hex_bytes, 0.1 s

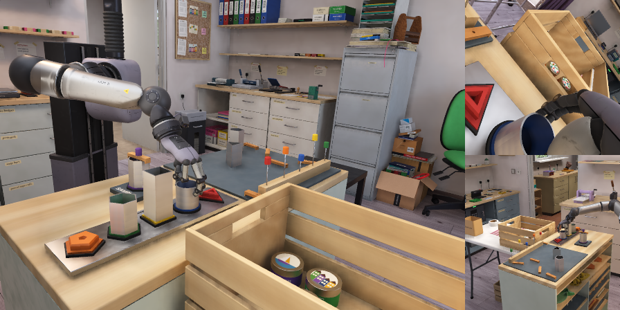R -86 275 667, 0 100 0, 75 0 -66, 53, tips 13 6 105, 20 72 106, 5 72 105, -8 33 53. Base. Camera 340, 1 28 96, 100 -5 0

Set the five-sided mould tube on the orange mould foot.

8247F277380080080047580080080080080D801800800800800800800800800800
